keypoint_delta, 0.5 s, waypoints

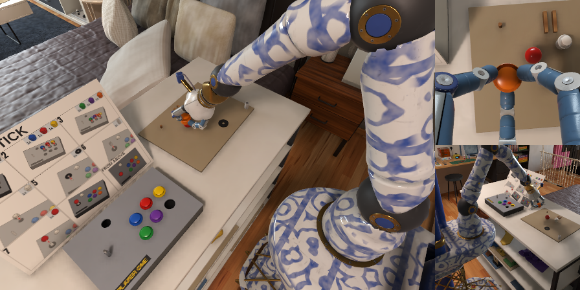R -81 556 544, -44 83 34, 86 28 43, 26, tips 0 -21 146, 18 10 145, -17 10 145. Base. Camera 1505, 2 79 62, 100 -3 0

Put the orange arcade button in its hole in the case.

R486503323505508464470499464t500503499i497497498m504498498 B500500500
